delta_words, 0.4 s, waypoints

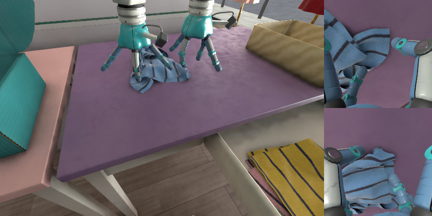R 95 208 423, 0 100 -1, -74 -1 -68, 53, tips 0 -34 123, 93 0 111, 0 33 123, -91 0 113. L -67 212 363, -1 100 0, 8 0 -100, 54, tips 0 34 123, 93 0 111, 0 -34 123, -96 0 108. Base. Head -12 45. Camera 1067, 0 71 71, 100 0 0

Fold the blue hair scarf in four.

R up 1 close 2t500501500i502500498m500499500r495500495 L up 1 close 2t500499500i504500497m500501500r500500500
